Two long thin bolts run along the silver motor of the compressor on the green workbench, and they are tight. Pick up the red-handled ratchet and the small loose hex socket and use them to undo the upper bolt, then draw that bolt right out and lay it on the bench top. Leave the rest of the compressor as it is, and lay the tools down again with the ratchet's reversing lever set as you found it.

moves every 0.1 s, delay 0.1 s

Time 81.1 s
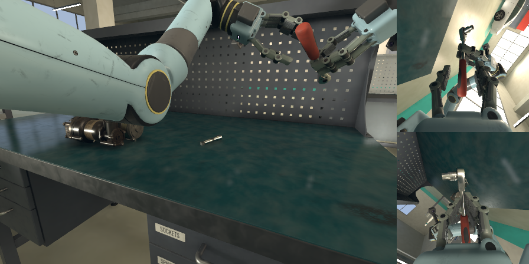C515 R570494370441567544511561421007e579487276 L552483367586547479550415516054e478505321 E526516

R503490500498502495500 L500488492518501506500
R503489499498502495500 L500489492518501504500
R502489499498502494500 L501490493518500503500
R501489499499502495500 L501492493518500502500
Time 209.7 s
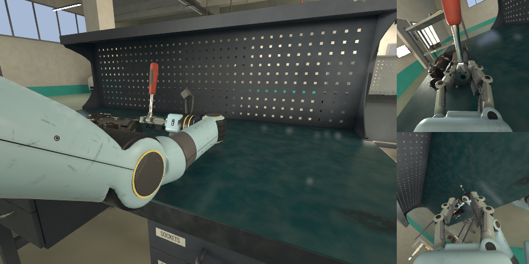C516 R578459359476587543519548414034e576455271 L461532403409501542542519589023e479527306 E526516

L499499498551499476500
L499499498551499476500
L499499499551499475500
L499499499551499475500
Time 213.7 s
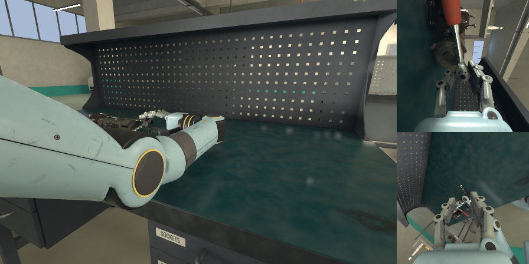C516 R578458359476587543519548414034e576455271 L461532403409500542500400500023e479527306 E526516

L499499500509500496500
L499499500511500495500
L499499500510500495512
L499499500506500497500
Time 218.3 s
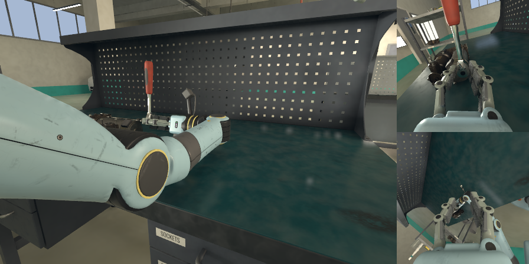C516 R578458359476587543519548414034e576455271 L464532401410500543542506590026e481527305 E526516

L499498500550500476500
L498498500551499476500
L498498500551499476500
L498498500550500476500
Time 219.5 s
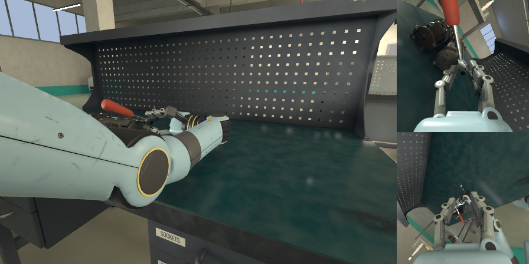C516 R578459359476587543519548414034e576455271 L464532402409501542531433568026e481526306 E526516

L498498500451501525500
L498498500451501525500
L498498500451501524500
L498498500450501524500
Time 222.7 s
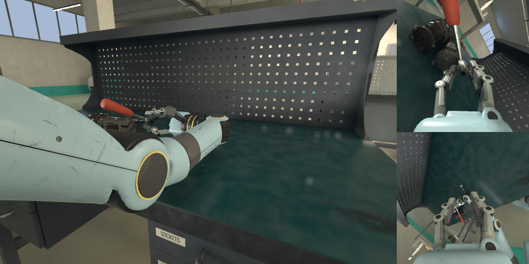C516 R578459359476587543519548414034e576455271 L464532402410501543531433567026e481527306 E526516

L498499499448500526500
L498499499449500525500
L498499499449500525500
L498499499449500525500
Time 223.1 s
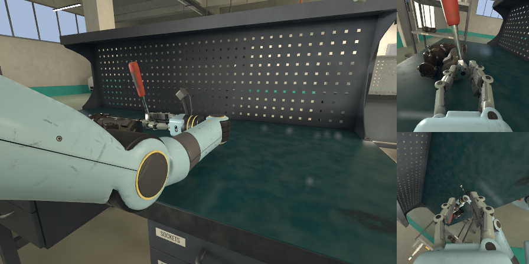C516 R578459359476587543519548414034e576455271 L464532402410501543543511590026e481527305 E526516

L499499499449499525500
L499499499449499525500
L499499499450500525500
L499499499457500521500
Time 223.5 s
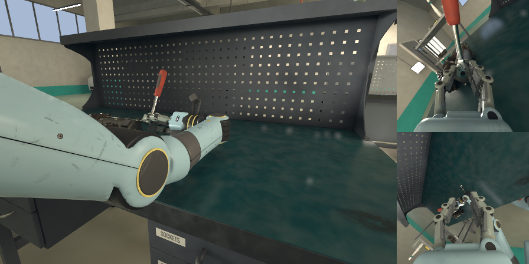C516 R578459359476587543519548414034e576455271 L464532402409501542525581552026e481527306 E526516

L499499499492500505500
L499499499529500487500
L499499499547499477500
L499499499551499475500
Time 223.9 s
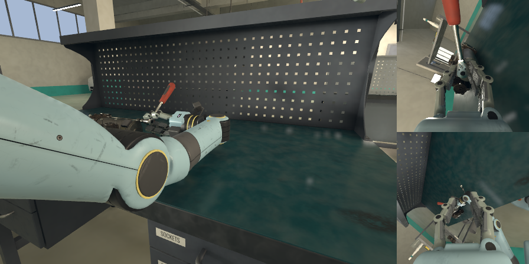C516 R578459359476587543519548414034e576455271 L464532402410500543526579555026e481527306 E526516

L499499499551499476500
L499499499550500476500
L499499500550500476500
L499499500550499476500
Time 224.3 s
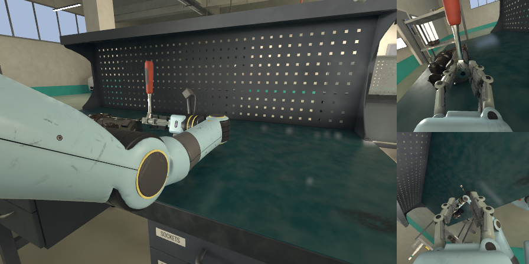C516 R578459359476587543519548414034e576455271 L464532402410501543543508590026e481527305 E526516

L499499500550499476500
L499499500550500476500
L499499500550500476500
L499499500550499476500
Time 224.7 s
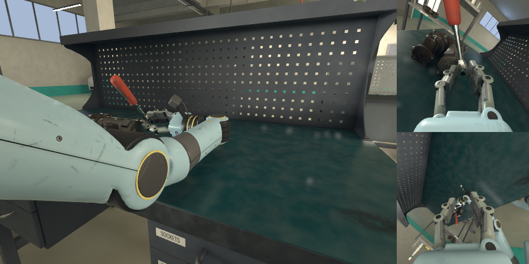C516 R578458359476587543519548414034e576455271 L464532401410500543531431566026e481527305 E526516

L499498500550499476500
L499498500543500479500
L499498500508500496500
L499498500471500514500
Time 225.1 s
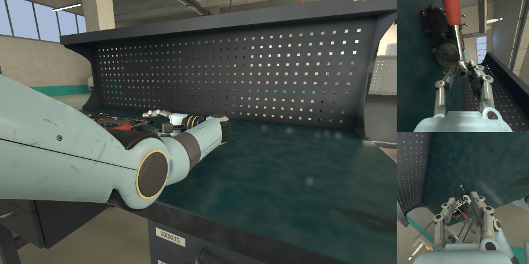C516 R578459359476587543519548414034e576455271 L464532401409500542504401509026e481527305 E526516

L499498500453500523500
L499498500449500525500
L499498500448500525500
L499498500448500524500
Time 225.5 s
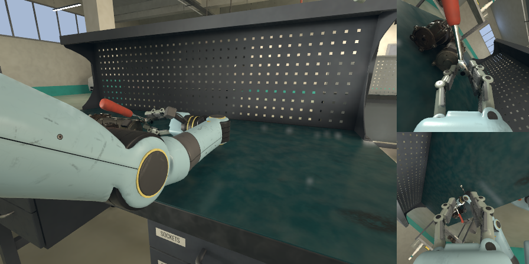C516 R578458359476587543519548414034e576455271 L464532401409500542532434568026e481526306 E526516

L499498500449501524500
L499498500449501524500
L499498500450500525500
L499498500450501525500
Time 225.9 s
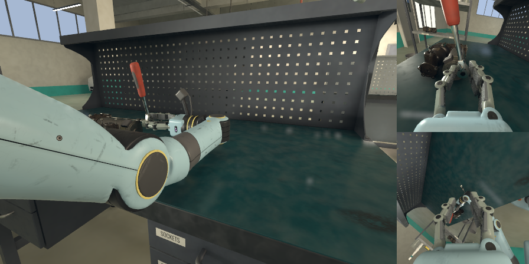C516 R578459359476587543519548414034e576455271 L464532402409501542542512590026e481526306 E526516

L499498500450501524500
L499498500450501524500
L500498500450500524500
L500498500457500521500
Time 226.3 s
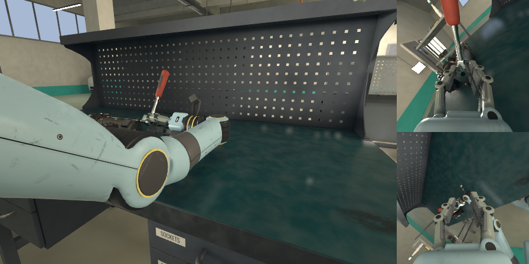C516 R578459359476587543519548414034e576455271 L464532402409500542524582552026e481526306 E526516

L500498500492500504500
L499498500529501485500
L499498500547501477500
L499498499551500476500
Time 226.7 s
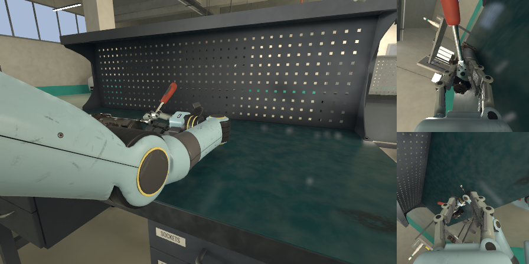C516 R578458359476587543519548414034e576455271 L464532402409500542526580555026e481527306 E526516

L500498499551500476500
L500498499551500476500
L500498499551500476500
L499498499550499476500
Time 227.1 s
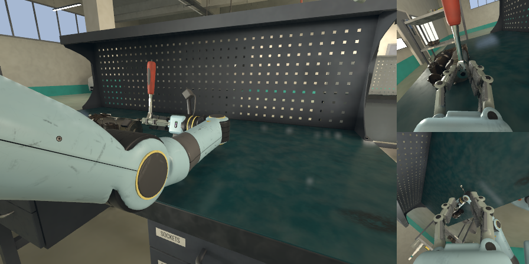C516 R578458359476587543519548414034e576455271 L464532402409500543542508590026e481527305 E526516

L499498499550499476500
L499498499550500476500
L499498499550500476500
L499498499550499476500
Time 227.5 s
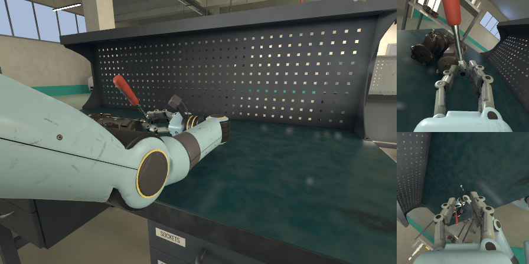C516 R578459359476587543519548414034e576455271 L464532402410500543531431566026e481527305 E526516

L499498499550499476500
L499498499546499478500
L499498499529500486500
L499498499510500495500
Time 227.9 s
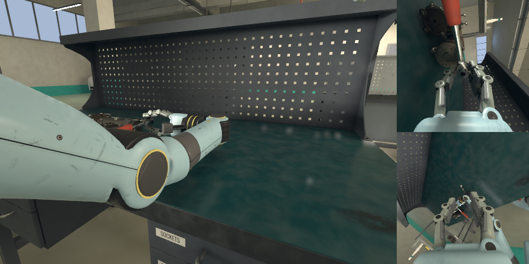C516 R578459359476587543519548414034e576455271 L464532402409500542502400504026e481527305 E526516

hold
hold
L499499499479500510500
L499499499458500521500
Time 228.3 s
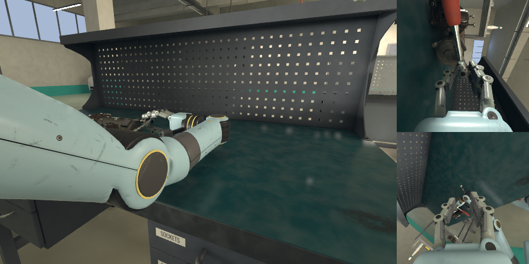C516 R578459359476587543519548414034e576455271 L464532402410500543501400503026e481527305 E526516

L499498499449500525500
L499498499449500525500
L499498499449500525500
L499499499450500525500
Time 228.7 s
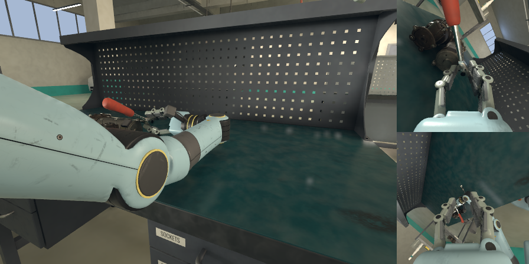C516 R578459359476587543519548414034e576455271 L464532402409501542531434568026e481526306 E526516

L499499499450501526500
L499499499450501525500
L499499499449501525500
L499499499449500525500
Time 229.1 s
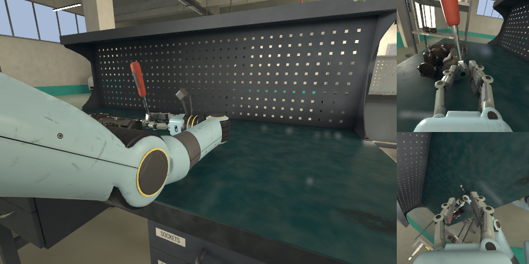C516 R578459359476587543519548414034e576455271 L464532402409501542542511590026e481526306 E526516

L499499499450500525500
L499499498450500524500
L499499498450500524500
L499499498457500521500
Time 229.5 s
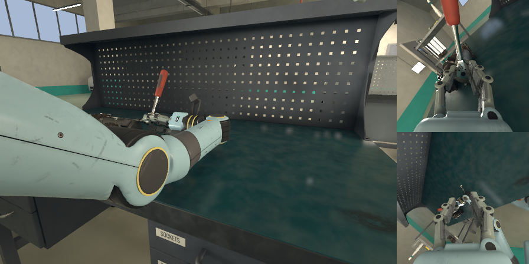C516 R578459359476587543519548414034e576455271 L464532402409501542525581552026e481526306 E526516

L499498498492500505500
L499498498529500487500
L499499498547499478500
L499499498551499476500
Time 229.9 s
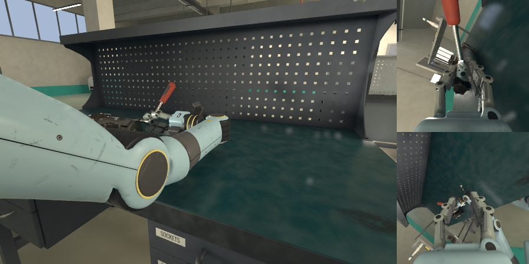C516 R578459359476587543519548414034e576455271 L464532402410501543526580554026e481527305 E526516

L499499498552499476500
L499499499551499475500
L499499499551499475500
L499500499551499476500
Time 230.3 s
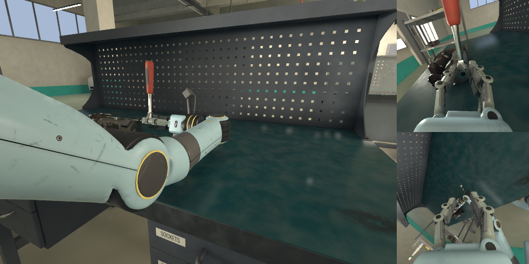C516 R578458359476587543519548414034e576455271 L464532402410501543543508590026e481527305 E526516

L499500499550499476500
L499499499549499476500
L499499500550499476500
L499499500550499476500
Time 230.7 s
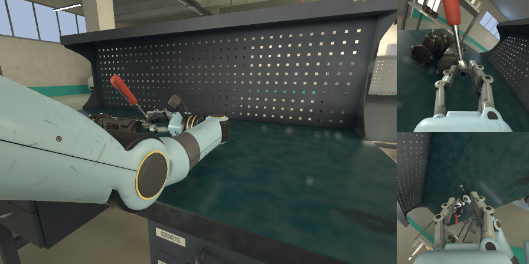C516 R578459359476587543519548414034e576455271 L464532402409500542531431566026e481527306 E526516

L499499500550500476500
L499499500543500479500
L499499500508500496500
L499499500470500514500
